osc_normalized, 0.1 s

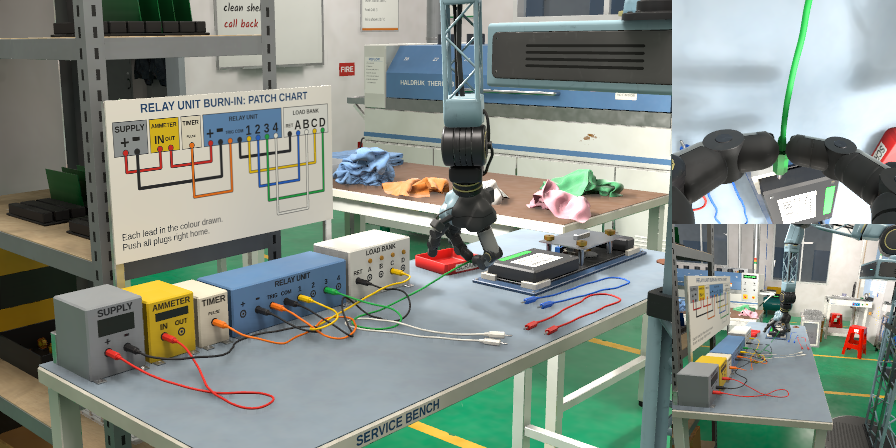R 641 -238 99, 20 -31 -93, 98 -2 22, 4, tips 0 -16 158, 30 95 176, 0 12 161, -30 95 176. Base. Camera -629 1091 571, 78 -59 -21, -61 -79 -1

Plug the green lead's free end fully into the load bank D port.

[0.029, -0.012, 0.058, 0.003, 0.001, 0.208, 1.00, 0.000, 0.006, -0.003, 0.000, 0.000, 0.000, 0.000, -0.012, -0.006, 0.000, 0.000, 0.000, 0.000, 0.000, 0.000]
